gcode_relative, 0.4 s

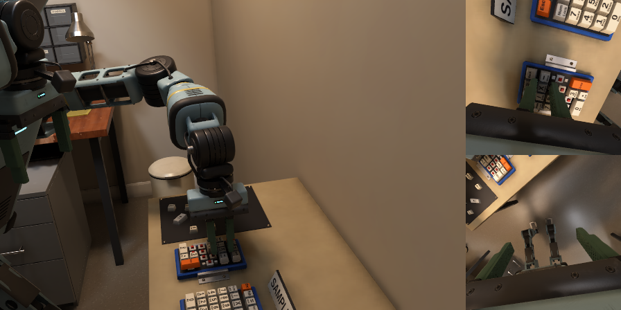R 351 -101 282, 0 0 -100, 0 -100 0, 110. L 599 29 41, 4 -9 -100, -92 -39 0, 22. Base. Camera 802 -652 546, -22 89 -40, 98 21 -6

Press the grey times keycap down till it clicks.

T2 G91 G1 X-1.9 Y3.8 Z5.1 A4.8 B2.0 C0.1 S22.4
